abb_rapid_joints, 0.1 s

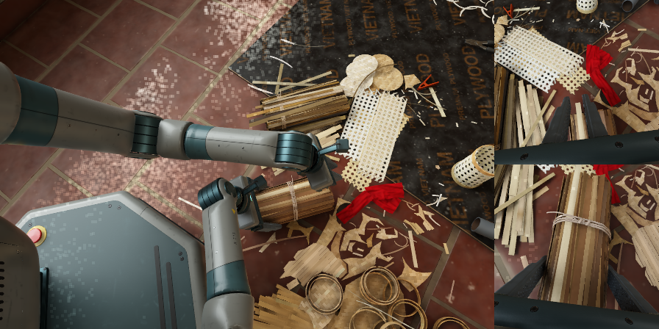R joints 36 -13 -102 62 11 -72 95, 454 209 36, 47 3 -88, 6 -100 0, 107. L joints 13 18 -23 92 7 -70 28, 640 246 123, 50 3 -86, 7 -100 0, 24. Torso joints 214. Camera 409 -15 941, 0 38 -92, 98 -20 -8
T_ROB_R: MoveAbsJ [36.4,-13.2,-101.9,61.8,11.0,-71.6,95.5], vmax, fine, tool0;
T_ROB_R: g_MoveTo 107.5;
T_ROB_L: MoveAbsJ [13.3,17.5,-23.1,92.0,7.2,-70.3,28.2], vmax, fine, tool0;
T_ROB_L: g_MoveTo 23.9;
Set_torso [214.4];

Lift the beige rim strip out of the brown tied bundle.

T_ROB_R: MoveAbsJ [36.4,-13.3,-101.9,61.8,11.1,-71.6,95.4], vmax, fine, tool0;
T_ROB_R: g_MoveTo 97.5;
T_ROB_L: MoveAbsJ [12.9,17.0,-23.4,89.3,6.5,-67.5,28.2], vmax, fine, tool0;
